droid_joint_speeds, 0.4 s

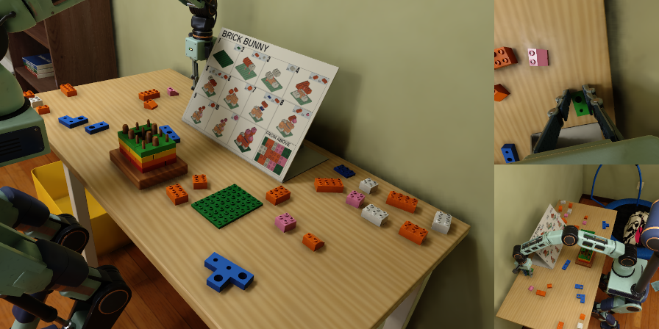R joints -6 66 15 55 -16 62 107, 672 152 28, -1 0 -100, 100 5 -1, 31. Torso joints 293. Base. Camera -89 -863 539, 60 60 -53, 74 -67 7

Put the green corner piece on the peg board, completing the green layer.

[0.00, -0.01, 0.00, 0.00, 0.00, 0.01, 0.00, 0.86, 0.000, 0.000, 0.000, 0.000]
